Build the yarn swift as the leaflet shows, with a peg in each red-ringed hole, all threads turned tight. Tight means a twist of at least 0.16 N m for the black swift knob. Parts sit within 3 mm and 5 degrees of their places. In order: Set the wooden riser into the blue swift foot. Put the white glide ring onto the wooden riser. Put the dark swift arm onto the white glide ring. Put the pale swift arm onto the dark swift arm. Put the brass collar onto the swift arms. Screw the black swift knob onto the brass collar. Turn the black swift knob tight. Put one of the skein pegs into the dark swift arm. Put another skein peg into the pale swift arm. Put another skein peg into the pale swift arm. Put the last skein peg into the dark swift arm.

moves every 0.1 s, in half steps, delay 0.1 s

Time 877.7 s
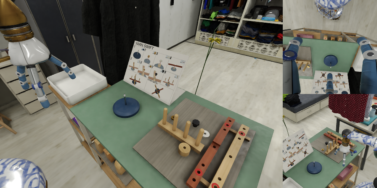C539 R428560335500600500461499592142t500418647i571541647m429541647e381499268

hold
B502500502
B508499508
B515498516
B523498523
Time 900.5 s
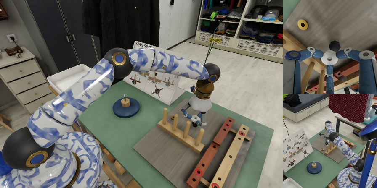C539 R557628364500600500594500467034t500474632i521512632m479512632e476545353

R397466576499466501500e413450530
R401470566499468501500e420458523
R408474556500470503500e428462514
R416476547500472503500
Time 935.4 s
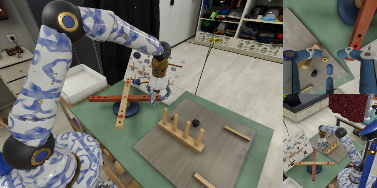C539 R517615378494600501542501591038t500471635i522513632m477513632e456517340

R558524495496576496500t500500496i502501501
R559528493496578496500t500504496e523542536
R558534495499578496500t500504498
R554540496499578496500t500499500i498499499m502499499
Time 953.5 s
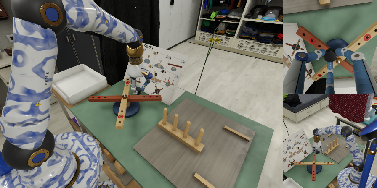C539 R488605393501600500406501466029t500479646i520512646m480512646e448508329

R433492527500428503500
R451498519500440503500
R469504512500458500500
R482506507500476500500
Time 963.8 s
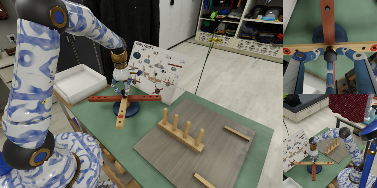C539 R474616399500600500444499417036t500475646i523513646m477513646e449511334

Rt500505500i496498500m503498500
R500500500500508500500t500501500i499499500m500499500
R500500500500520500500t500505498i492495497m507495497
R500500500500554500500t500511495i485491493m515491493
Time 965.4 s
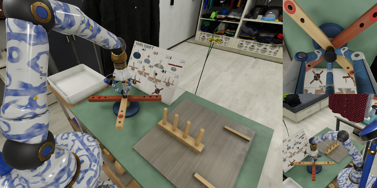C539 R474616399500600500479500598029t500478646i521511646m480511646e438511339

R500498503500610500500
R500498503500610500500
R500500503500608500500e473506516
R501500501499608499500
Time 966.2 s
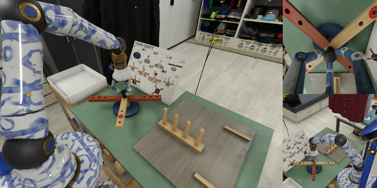C539 R473616399499600500599501515029t500478646i520511646m480511646e429513344

R501500501499608499500
R503500500500608500500
R503500500500608500500e468516519
R501500499499608499500
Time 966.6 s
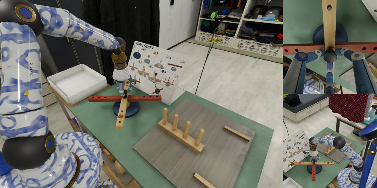C539 R473616399499600500578501438029t500478646i520511646m479511646e424515347

R501500499499608499500
R501500499499608499500
R501500499499610499500
R500500497499608499500
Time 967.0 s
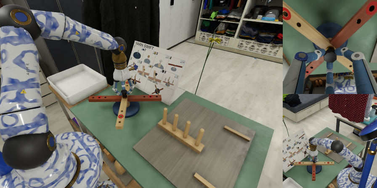C539 R474616399499600500498500400029t500479646i520511646m480512646e416520353

R500500497499608499500
R499500499499608499500
R499500499500602500500
R499500499500564500500e481522517
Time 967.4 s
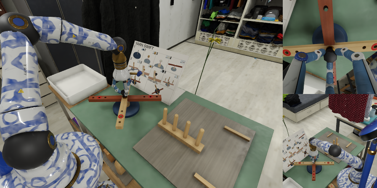C539 R474616399500600500434500425029t500479646i520511646m480512646e412524356

hold
hold
R499498499499500501500
hold
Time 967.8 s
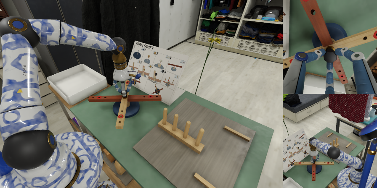C539 R474616399499600500421500439029t500478646i520511646m480511646e409527358

hold
Rt500511496i485495494m514493494
Rt500504498i495498498m505497498
R499500499500498500500t500499500i501500500m499500500
R499500499500496500500t500499500i501501500m499501500
R499500499500490500500t500499500i501501500m499501500
R500500500500478500500t500498500i502501500m498502500
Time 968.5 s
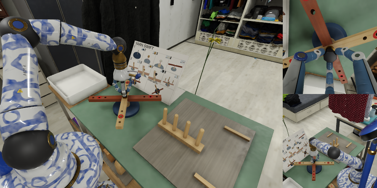C539 R474616399500600500422500438033t500476647i522512646m478512646e409527358

R500500500500444500500t500495500i504503500m496503500
R500500500500410500500t500494500
R500498500501394501500t500496500
R500498500501392501500
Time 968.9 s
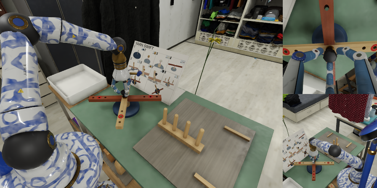C539 R474617399500600500461499408042t500471647i525514646m475515646e414522354

R500498500500392500500
R500500500500392500500
R500500500501392501500e525484483
R501498499501392501500
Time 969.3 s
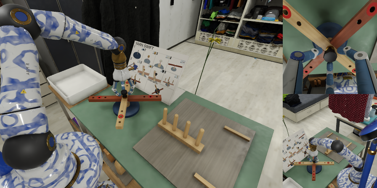C539 R474616399500600500541500409044t500470647i526515646m474515646e420518350

R501498499500392500500
R500498500500394500500
R500500500501394501500
R500500500501392501500
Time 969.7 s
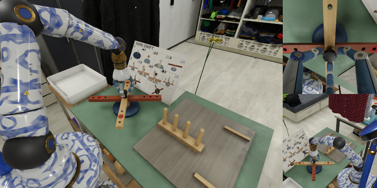C539 R473616399500600500594500466044t500470647i526515646m474515646e426514346

R500498500499392501500
R500498500499392501500
R501500501501392501500
R501500499501394501500e517494491
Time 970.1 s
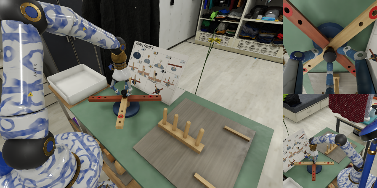C539 R473616399500600499593501536044t500470647i526515646m474515646e430513344

R500500500500394500500
R500500500500392500500
R500500500501392501500
R500498500500392503500
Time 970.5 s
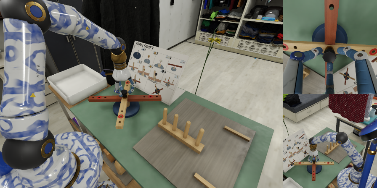C539 R474616399500600500538500592044t500470647i526515646m474515646e434512341

R500498500500392500500
R500500500500392500500
R500500500500394500500
R500500500500394500500
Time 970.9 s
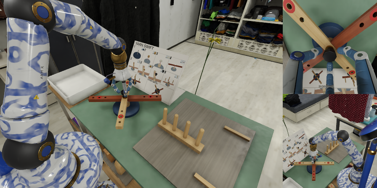C539 R474616399500600500450500587044t500470647i526515646m474515646e440511338

R500500500500392500500e513500493
R501498499500392500500
R500498500499392501500
R500500500500392503500
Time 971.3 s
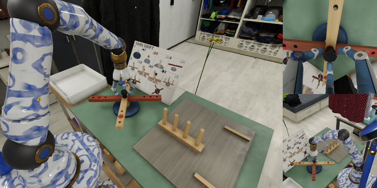C539 R474616399500600500403500524044t500470647i526515646m474515646e444511337

R500500500501392501500
R501500499500394500500
R500500500500392500500
R500500500501400501500e511500494
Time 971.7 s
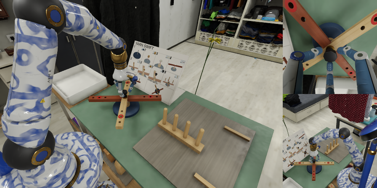C539 R474616399500600499411499455044t500470647i526515646m474515646e447511335

R500500500501438501500
R500498500500478500500
hold
hold
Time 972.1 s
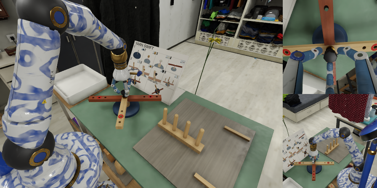C539 R474616399499600500443499418044t500470647i526515646m474515646e449511334

R499500499t500503500i498499500m502499500
Rt500505500i496498500m504498500
R500500500t500505500
Rt500505500i496498500m504498500
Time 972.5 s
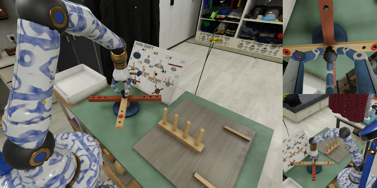C539 R474616399499600500442499418038t500474647i524514647m476514646e449511334

Rt500505500i496498500m504498500
R500500500500502500500t500505500i496498500m504498500
R500500500500508500500t500502499i497498499m502498499
R500500500500520500500t500508496i490494495m510494495
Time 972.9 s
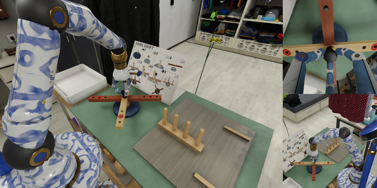C539 R474616399499600500441499419032t500477647i521513647m479513647e449511334

R500500500500554500500t500513494i483490491m516490492
R500500500500588500500t500515493i481490490m518489490
R500498500500604500500m517489491
R500498500499608499500i481491490
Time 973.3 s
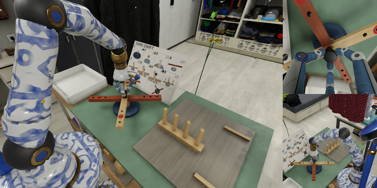C539 R474616399499600500406499465029t500479646i521511646m481512646e446511336

R500498500499608499500
R500498500501608499500
R499498501501608499500
R499498501500608500500
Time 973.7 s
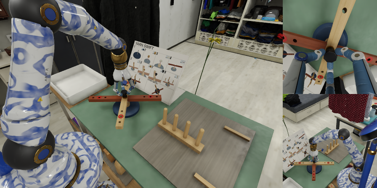C539 R474617399500600500410500544029t500478646i521511646m481512646e443511337

R499498501500608500500e476502513
R499498501500608500500
R500498503499608499500i480492491
R500498503500608500500
